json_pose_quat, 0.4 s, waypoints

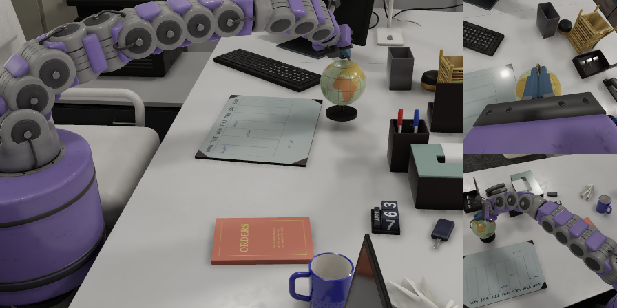R 889 -231 222, 77 13 -63, 36 -90 25, 5. Camera -451 -1176 805, 60 64 -48, 71 -70 -5
{"arm": {"position": [0.889, -0.231, 0.222], "rotation": [0.035, 0.875, 0.221, 0.429], "gripper": 0.005}}

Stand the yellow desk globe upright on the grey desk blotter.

{"arm": {"position": [0.791, -0.130, 0.224], "rotation": [0.037, 0.873, 0.224, 0.431], "gripper": 0.000}}
